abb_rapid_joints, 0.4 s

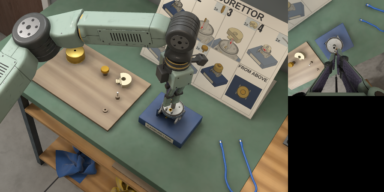R joints 7 107 78 78 75 105 -39, 604 -419 140, -1 0 -100, -76 -65 0, 3. Torso joints 618. Base. Camera -55 -486 1014, 59 12 -80, 29 -96 6
MoveAbsJ [6.6,106.8,78.2,78.4,75.1,104.6,-39.3], vmax, fine, tool0;
g_MoveTo 3.5;
Set_torso [618.1];
Set_base [0.0,0.0,0.0];

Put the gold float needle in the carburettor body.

MoveAbsJ [6.8,106.1,78.9,78.7,75.7,103.7,-39.5], vmax, fine, tool0;
g_MoveTo 0.0;
Set_base [0.1,0.2,0.0];
